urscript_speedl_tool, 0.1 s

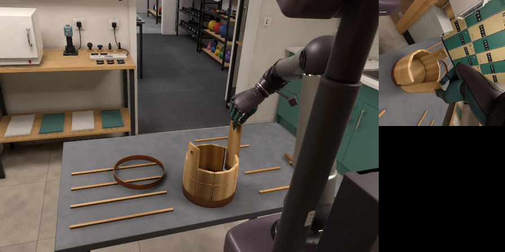R 200 474 933, -19 93 30, -84 0 -54, 0, tips 15 35 125, 16 56 126, 7 44 65, -10 41 59, -22 41 53. Base. Camera 729, 3 47 88, 100 -7 0

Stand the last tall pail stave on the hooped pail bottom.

speedl(in_tool([-0.007, 0.009, 0.013, -0.14, 0.06, -0.04]), a=5)
rq_move(255)
set_thumb([0.000, 0.000, 0.000])
set_index([0.000, 0.000, 0.000])
set_middle([0.000, 0.000, 0.000])
set_ring([0.000, 0.000, 0.000])
set_little([0.000, 0.000, 0.000])
set_base([0.000, 0.000, 0.00])
